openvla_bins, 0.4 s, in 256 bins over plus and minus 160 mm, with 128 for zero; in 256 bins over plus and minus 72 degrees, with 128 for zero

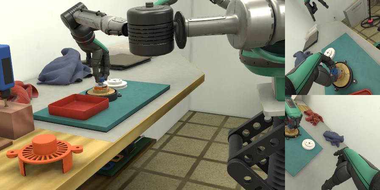R 65 -248 1296, 2 96 28, -97 -5 24, 72, tips 15 -12 123, 16 105 124, 6 44 74, -10 40 67, -22 39 60. L -134 -57 1081, 1 96 27, -34 26 -91, 19, tips 15 -30 124, 24 -64 125, 6 -64 125, -10 -40 65, -22 -39 59. Base. Camera 339, -2 -96 -28

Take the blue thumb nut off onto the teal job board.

128 128 128 128 128 128 191 128 128 128 128 128 128 128 128 128 128 128 128 128 128 128 129 128 129 127 59 108 8 128 125 127 127 130 128 128 130 128 128 128 126 129 128 126 128 128 128
